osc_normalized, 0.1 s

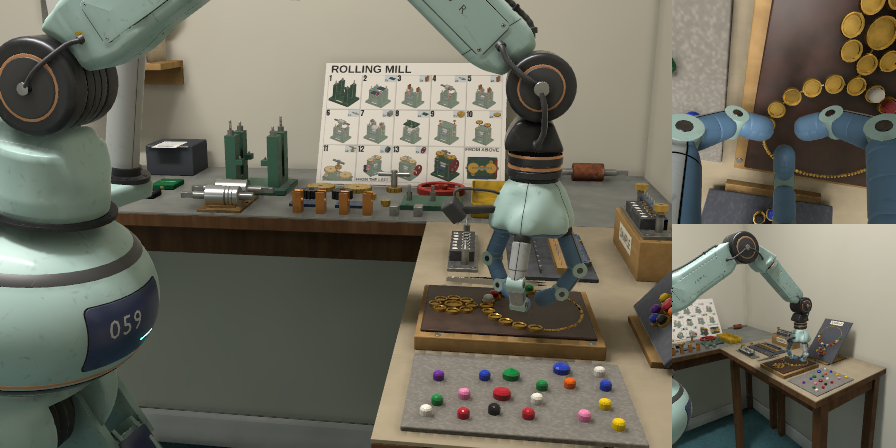R 541 99 41, -1 0 -100, 6 100 0, 19, tips 0 -18 133, 15 9 133, -15 9 133. Camera 682 -789 367, -38 89 -25, 92 39 -1

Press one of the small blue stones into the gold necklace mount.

[0.092, -0.096, 0.001, 0.004, -0.003, -0.025, 0.72, 0.000, 0.000, 0.000, 0.000, 0.000, 0.000, 0.000, 0.000, 0.000]
